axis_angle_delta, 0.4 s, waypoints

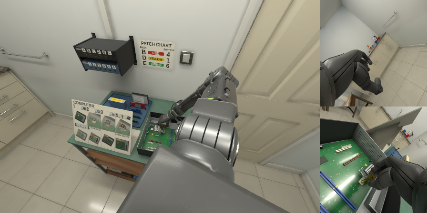R 305 -494 84, 0 0 -100, 88 48 0, 11, tips 12 27 104, 20 51 106, 5 50 105, -8 34 52, -17 33 47. L 530 299 378, 41 8 -91, -90 15 -40, 28, tips 13 -11 91, 13 -67 92, 5 -36 62, -8 -34 55, -18 -33 50. Base. Head -60 46. Camera 91 -72 773, 35 -60 -72, -87 -50 0

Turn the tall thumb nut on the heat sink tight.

right position: 0.1 0.1 -0.1; rotation: 0.00 0.01 -1.00 25.2; gripper: 0.0; thumb: 0.3 1.3 -0.4; index: -0.1 -0.6 -0.2; middle: -0.1 -0.3 -0.1; ring: 0.0 0.0 -0.2; little: 0.0 0.0 -0.2
left position: 0.1 0.0 -0.1; rotation: -0.47 -0.28 -0.84 0.4; gripper: 2.9; thumb: -0.1 0.1 0.0; index: 0.0 0.0 0.0; middle: 0.0 0.0 0.0; ring: 0.0 0.0 -0.1; little: 0.0 0.0 0.0
base: 0.0 0.0 0.0
head: 0.9 0.1
